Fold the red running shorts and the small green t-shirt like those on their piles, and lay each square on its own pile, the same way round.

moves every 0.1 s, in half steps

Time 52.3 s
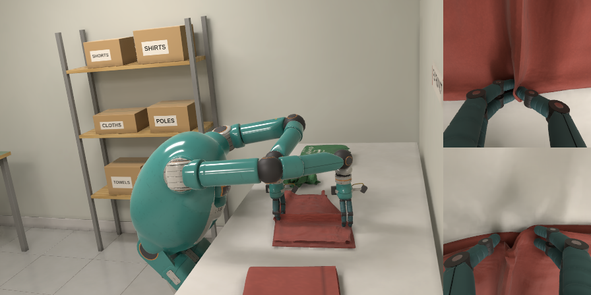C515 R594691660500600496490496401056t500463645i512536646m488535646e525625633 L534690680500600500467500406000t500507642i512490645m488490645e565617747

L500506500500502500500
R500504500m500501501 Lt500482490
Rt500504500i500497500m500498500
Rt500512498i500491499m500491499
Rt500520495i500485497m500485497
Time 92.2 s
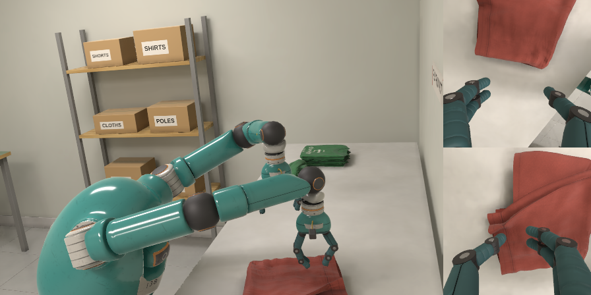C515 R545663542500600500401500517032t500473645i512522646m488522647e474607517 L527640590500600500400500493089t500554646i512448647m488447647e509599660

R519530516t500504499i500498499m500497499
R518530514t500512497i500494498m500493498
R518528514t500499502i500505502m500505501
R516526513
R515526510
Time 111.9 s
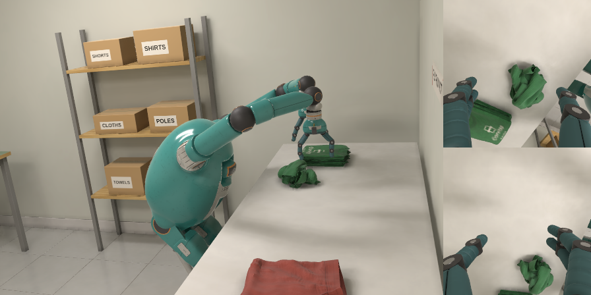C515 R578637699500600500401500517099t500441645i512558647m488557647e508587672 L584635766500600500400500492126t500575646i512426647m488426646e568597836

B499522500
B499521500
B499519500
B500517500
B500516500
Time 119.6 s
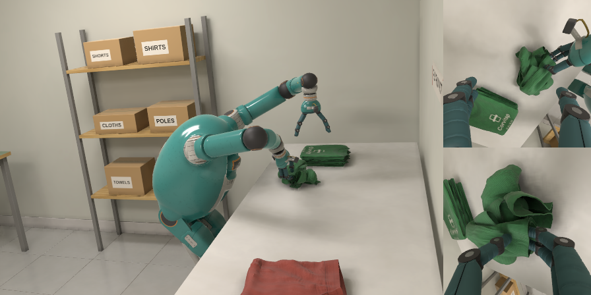C515 R560681776533582547453557433014t500485644i512516645m488516645e518609681 L590635784500600500400500492126t500575646i512426647m488426646e574596854

R502500501t500523489i500481493m500481493
Rt500520490i500483493m500483493
R501500503t500514493i500487495m500487495
Rm500488495
Rt500514493i500487495m500487495
Ri500486494
Rt500515492m500486494
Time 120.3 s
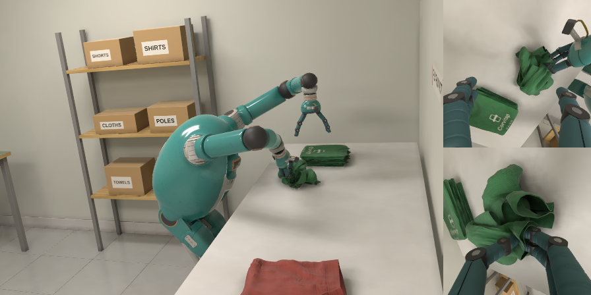C515 R560681776533582547453557433000t500495641i512507644m488507644e519609681 L590635784500600500400500492126t500575646i512426647m488426646e574596854

hold
Ri500485494
Rt500516491
Ri500485493m500485493
hold
Rt500517491i500485493
hold
hold
Rt500517490i500484492m500484493
hold
hold
Ri500483492m500484492
hold
hold
Rt500518490
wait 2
R501488498m500483492 L503496510495502502500
R501476496501500498500t500518489 L505492519489504502500
R502470494 L507490526486506503500
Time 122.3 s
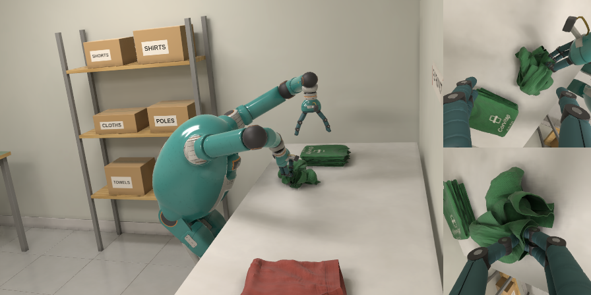C515 R560679775533582547453558433000t500496642i512508645m488507645e518608681 L590634786500600496400499493126t500575646i512426647m488426646e574597858

R502468494i500482491 L506490528483508504500
R503462493503500499500e481474493 L506488528483508506500
R501460492 L508488529481508505500
R501458492503500499500 L508486529481508505500
R502456490 L509486531481508505500
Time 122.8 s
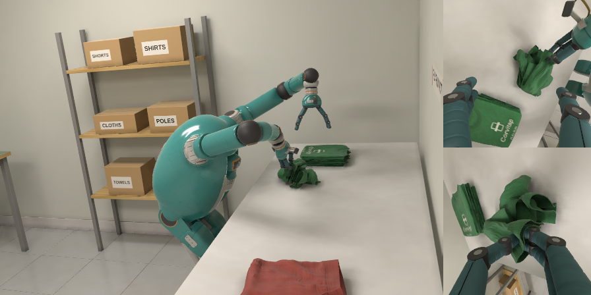C515 R561669773534580549454559434000t500496642i512507645m488507645e513602678 L592631793494598480400494501126t500575646i512426647m488426646e572601870

R502452488503500499500 L507488531478508507500
R502450488503500499500 L507488531476510506500
R502446488503500499500 L506488528476510506500
R503442486503500497500 L505490526476508506500
R502440484507502494500e465482484 L506490524479506505500
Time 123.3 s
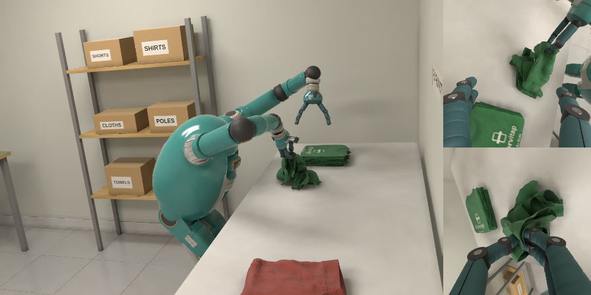C515 R562655770536579550455562436000t500496642i512507645m488507645e506598675 L594627800487591460401490511126t500575646i512426647m488426646e568605883

R501438481509502493500e460484480 L504490523479506505500
R500436478509502493500 L503490520479506505500
R501434477509504493500 L503490520480504503500
R501432477512504492500 L503492520480504503500
R501428475512502492500 L502490522480504503500
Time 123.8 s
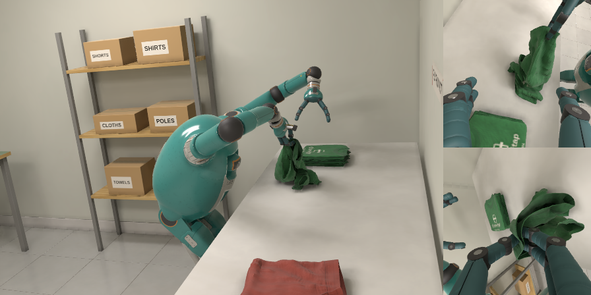C515 R562637765543571556458571443000t500496642i512507645m488507645e495596669 L594624806481581444402490518126t500575646i512426647m488426646e563608892

R500426472512502492500 L503492520479504505500
R500426472512504492500 L501492520477504504500
R500424472510504491500e461492489 L502492518477506504500
R498422471510502491500e463492490 L500492517477506504500e481504522
R498422471512502492500e468498490 L501494515477504504500
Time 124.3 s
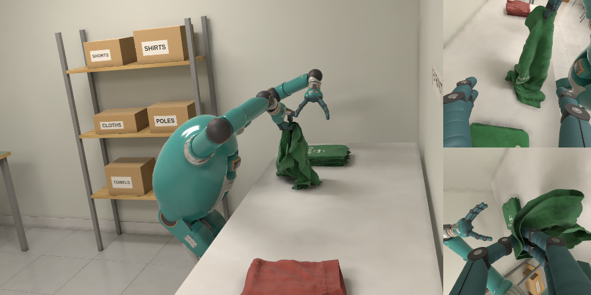C515 R562616757550561561462579452000t500496642i512507645m488507645e485595666 L595622811476567430404491525126t500575646i512426647m488426646e558611899

R501424470512504492500e471498491 L499494513478504502500
R500424472512504492500 L499498513480506503500
R499424476512504492500 L500496511477504504500t500499500i500501500m500501501
R499426476510502491500 L498498510479504505500t500495501i500504501m500504501
R498426478510502491500 L499498508479502505500t500497500i500503500m500504500
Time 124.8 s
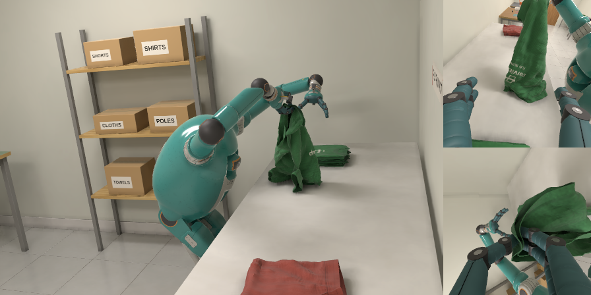C515 R562595750556550566468586462000t500496642i512507645m488507645e479594664 L595620814471550418405493530126t500574646i512427647m488427647e554612903

R500426478510504491500 L499498508479502505500t500495502i500504502m500505502
R500428478510504491500 L497498507481502504500t500487504i500510503m500510503
R500428478512502492500 L498498506481500504500t500499500i500500499m500501500
R500430478510502491500e490490503 L498498506481500505500t500494501i500505501m500506501
R498432482510504491500 L498498506481500505500t500506497i500496498m500497498
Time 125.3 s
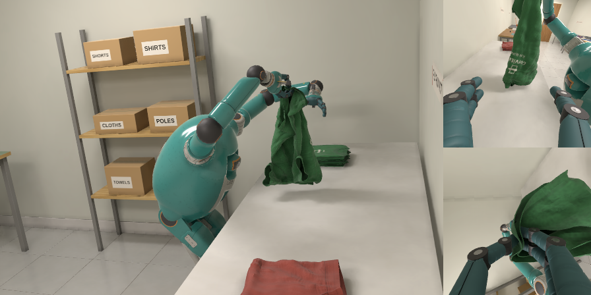C515 R562575744562539568474592471000t500496642i512507645m488507645e477593664 L594619815469533411405495532115t500566648i512433648m488434648e550613907

R498434482510504491500 L496498505483502504500t500501497i500500498m500500498
R500438483510502491500 L496500505484502502500t500501497i500500498m500500498
R500438483509502493500 L497500503483500504500t500497499i500502499m500502499
R499440485507502492500 L497500503483500504500i500504500m500502500
R499442487507502492500 L497500503484500502500t500494501i500504501m500504501e500522506
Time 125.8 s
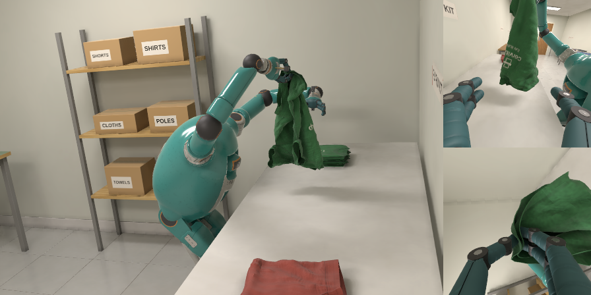C515 R562558739566529569481596479000t500496642i512507645m488507645e477590666 L593618816467517407406497533113t500565646i512435647m488436647e548614908

R499448487507504492500 L497500501486502503500t500498500i500502500m500503500e504538506
R499450487507504492500 L499502504486500503500t500496501i500503501m500504501e501544509
R498450489507502494500 L499498504486500503500t500488502i500510502m500510502e499540508
R500454489507502494500 L497500503488500504500t500498499i500503499m500502499e500536506
R500458489507502494500 L497500501489500502500
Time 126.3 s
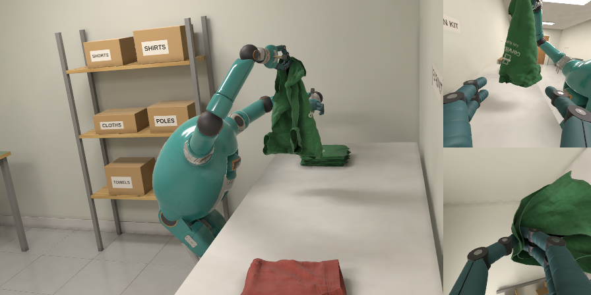C515 R562544736569520569486598485000t500496642i512507645m488507645e479587668 L592618817467505406406499533095t500555647i512443648m488444648e549624910

R499460491507502494500 L497502501489500502500t500503499i500497499m500497499e501526503
R499464491506502496500 L497500501490502503500t500490501i500507501m500507501e504534501
R500468494506502496500 L497502501492502503500t500498500i500503500m500503500
R499480497 L500500500496500500500t500502499i500500499m500500499
L500500500t500506499i500497499m500496499
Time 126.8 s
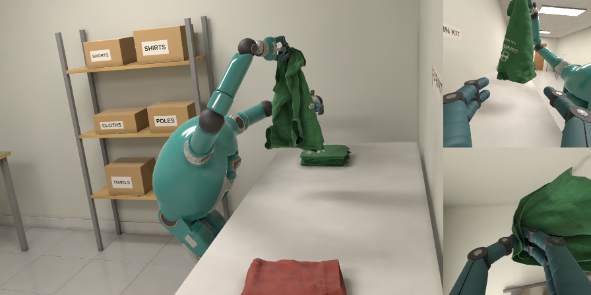C515 R562535734571514569490599490000t500496642i512507645m488507645e480585669 L592618817466497406406500534093t500555646i512445647m488445647e549630911

hold
hold
hold
hold
hold
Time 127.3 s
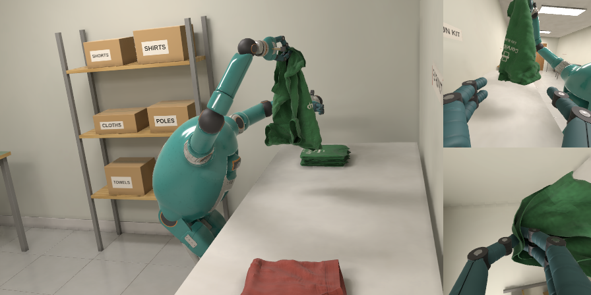C515 R561535734571514569490599490000t500496642i512507645m488507645e480585669 L592618817466497406406500534099t500559646i512443647m488442647e549630911

hold
hold
hold
hold
hold
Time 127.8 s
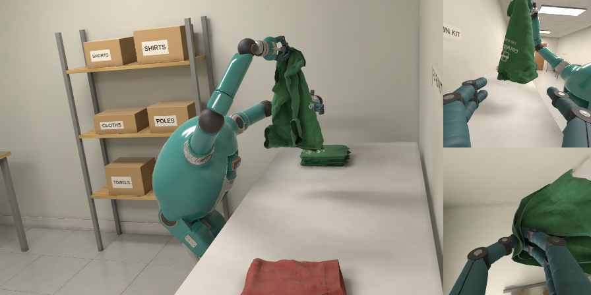C515 R561536734571514569490599490000t500496642i512507645m488507645e480585669 L592618817466497406406500534099t500559646i512443647m488442647e549630911

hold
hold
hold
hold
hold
